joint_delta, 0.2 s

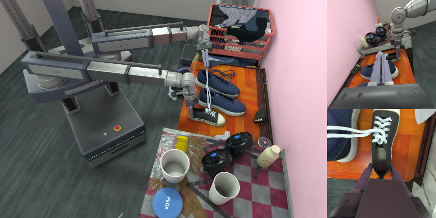R joints -49 177 155 -1 -78 5, 569 413 32, 15 14 -98, 69 -72 0, 51. L joints 69 85 72 76 -100 70, 446 573 207, 83 -50 -24, -55 -78 -28, 2. Torso joints 356. Camera 1034 -57 912, -52 31 -80, 53 85 -1

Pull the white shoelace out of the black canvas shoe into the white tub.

R500500500500501500491 L500500500500500500502
